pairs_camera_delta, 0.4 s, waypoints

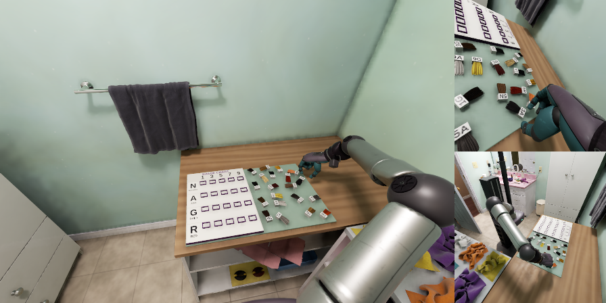R 371 104 826, 0 79 61, -75 -40 52, 16, tips 15 25 124, 15 68 125, 7 43 74, -10 40 66, -22 39 60. Base. Camera 639, 0 -80 -61

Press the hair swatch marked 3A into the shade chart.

position x=-4 y=-4 z=+11 rotation rx=+0.1 ry=+1.2 rz=+0.9 grip=-1 thumb thumb_x=+1 thumb_y=+0 thumb_z=+0 index index_x=+0 index_y=+0 index_z=+0 middle middle_x=+0 middle_y=+0 middle_z=+0 ring ring_x=+0 ring_y=+0 ring_z=+0 little little_x=+1 little_y=+0 little_z=+0 | base forward=+0 left=+0 turn_left=+0.0
